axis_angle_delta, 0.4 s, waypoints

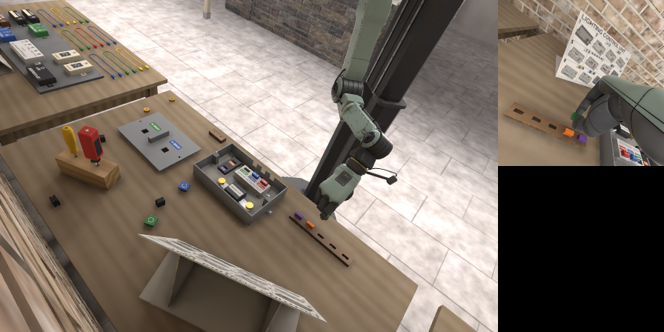R 198 558 124, 6 5 -100, 78 62 7, 1, tips 19 41 149, 23 68 150, 8 54 76, -13 52 67. Base. Camera 581 1076 835, -14 -69 -71, -99 2 17

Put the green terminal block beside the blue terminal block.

position: 10.8 -10.7 -0.1; rotation: -0.21 -0.67 -0.71 0.7; gripper: 0.0; thumb: 0.2 1.5 -0.5; index: 0.2 -1.3 -0.5; middle: 0.0 -0.1 0.1; ring: 0.0 0.0 0.0
base: 0.0 0.0 0.0
